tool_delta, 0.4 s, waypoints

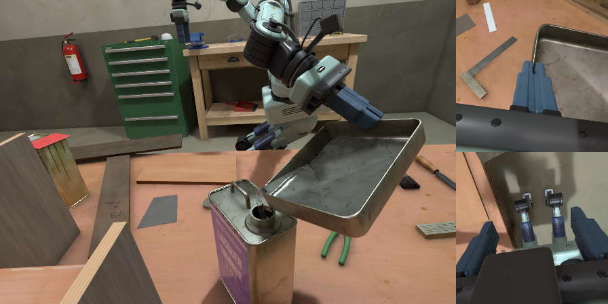R -207 34 1268, 0 100 0, 9 0 100, 94. L 213 147 371, 67 50 -56, -73 26 -63, 2. Camera 520, -4 45 89, 100 8 0

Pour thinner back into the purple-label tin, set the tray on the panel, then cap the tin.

R500500500 L503500497501502501498
